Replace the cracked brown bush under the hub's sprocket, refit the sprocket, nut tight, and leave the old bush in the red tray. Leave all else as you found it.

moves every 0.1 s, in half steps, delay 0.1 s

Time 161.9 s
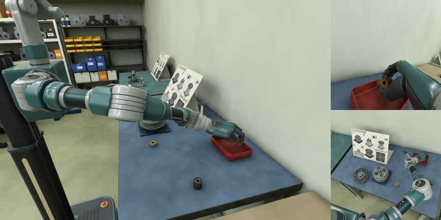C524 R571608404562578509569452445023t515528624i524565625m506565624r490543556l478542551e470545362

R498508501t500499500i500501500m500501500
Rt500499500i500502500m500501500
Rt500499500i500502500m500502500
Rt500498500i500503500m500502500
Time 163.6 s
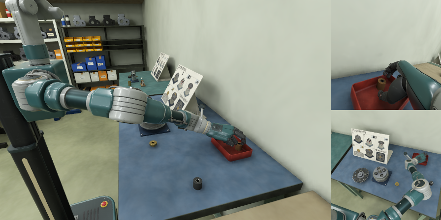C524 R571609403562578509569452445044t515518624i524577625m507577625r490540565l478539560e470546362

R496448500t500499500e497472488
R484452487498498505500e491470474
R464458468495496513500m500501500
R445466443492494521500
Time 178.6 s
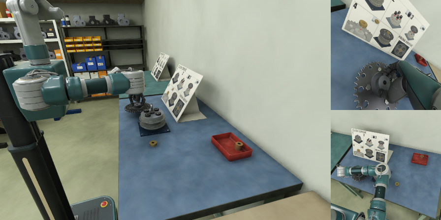C524 R452600500500600500600500497035t515522624i524571625m505572625r491541557l479540552e463544426

R526404454500514500500e513404459
R535406441499516498500r500502499l500501500e510392448
R539418430500518500500e504390435
R543424424500518500500e496386425
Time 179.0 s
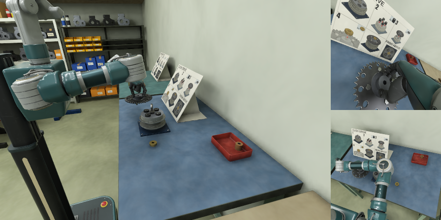C524 R457583492500600500599500488035t515522624i524571625m505571625r490542556l478541551e465528419

R548434420500518500500e492398421
R549442418500520500500e489414420
R552456414500522500500e495444417
R553466411500522500500e493456418
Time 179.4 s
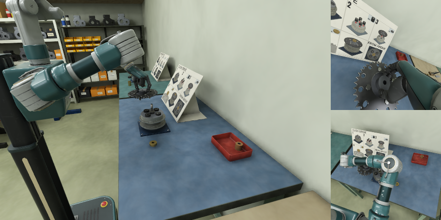C524 R468569474500600500596500473035t515522624i524571625m505571625r490543556l478542551e464505400

R549486418498522501500e492470432
R540504432499520498500e497486449
R525520457499516498500e505506472
R511526480500510500500e509516490
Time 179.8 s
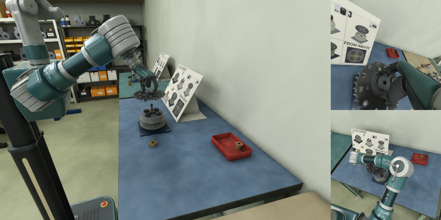C524 R477568460500600500592500461035t515522624i524571625m505572625r490543556l478542551e463502389

R502526495e507516501
R498524501e506514508
R496514502499500498500e503508507
Re502504504
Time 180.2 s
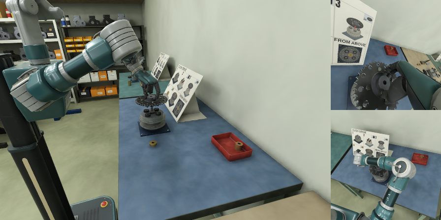C524 R479575457499600500590501457035t515522624i524571625m505572625r490543556l478542551e465505388

hold
hold
hold
hold
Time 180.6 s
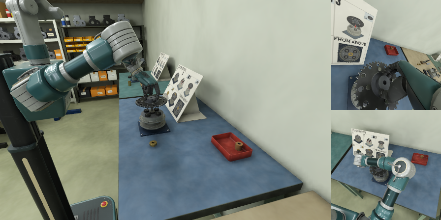C524 R478576457500600500590500457035t515522624i524571625m505571625r490543556l478542551e465505389

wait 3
Rt503541483i497477493
hold
hold
R494494502500502500500
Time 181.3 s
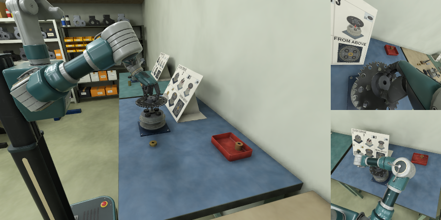C524 R479576457500600500590500457035t514522624i524571625m505572625r490543556l478542551e465505389

R495496504498502501500
R495498504
R497502503
R496504502
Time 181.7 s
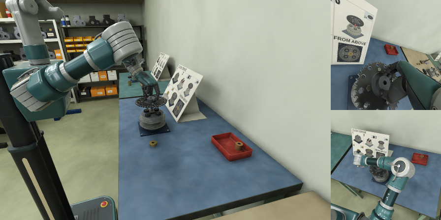C524 R478576457500600499590500456035t513522624i524571625m505572625r490543556l478542551e465505390

R496506500
R496504500
R496506502
R496504502
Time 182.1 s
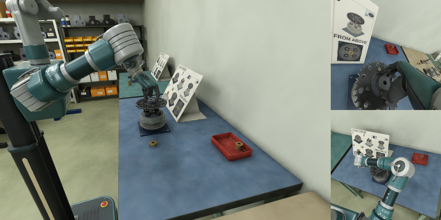C524 R478579457500600499590500456035t514522624i524571625m505572625r490543556l478542551e466507390

R496506502
R496504502
R496506502
R496506502
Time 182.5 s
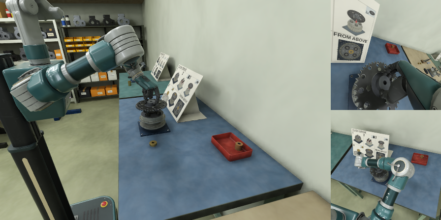C524 R478581457500600499590500456035t513522624i524571625m505572625r490543556l478542551e466508391

R496506502
R498506501t506542483m501478491
R498504501
R496504502
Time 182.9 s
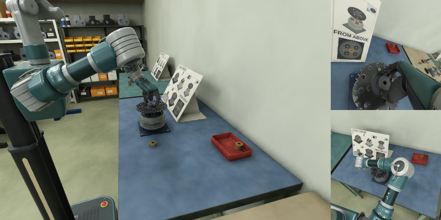C524 R478584457500600499590500456035t514522624i524571625m505572625r490543556l478542551e467509391

R496506502
R496510502
R496512502
R498516501t504538486i496479493m499481492
